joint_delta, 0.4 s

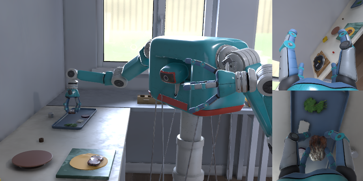R joints 12 52 23 58 52 -97 37, 351 -669 65, 10 20 -98, 33 -93 -16, 56, tips 0 -33 123, 32 0 123, 0 36 124, -36 0 124. L joints -9 33 53 140 -72 78 -121, 303 359 396, 70 -70 -15, -71 -69 -11, 126, tips 0 73 123, 73 0 123, 0 -73 123, -73 0 123. Torso joints 525. Base. Camera 875 1075 569, -47 -86 -21, -88 48 2

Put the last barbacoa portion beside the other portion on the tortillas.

R496498503520502490515484t500500500i500500500m500484496r515500496 B500500500
